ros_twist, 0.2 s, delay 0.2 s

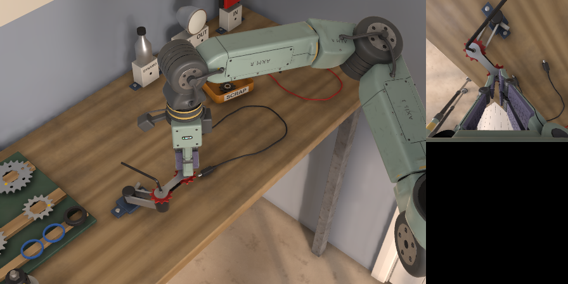R 693 -23 101, 0 0 -100, 49 -87 0, 7. Camera 360 633 940, 27 -63 -72, -92 -39 0

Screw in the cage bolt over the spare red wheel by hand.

twist: {linear: {x: 0.001, y: 0.014, z: 0.000}, angular: {x: -0.01, y: -0.03, z: -2.13}}
gripper: {position: 0.000}
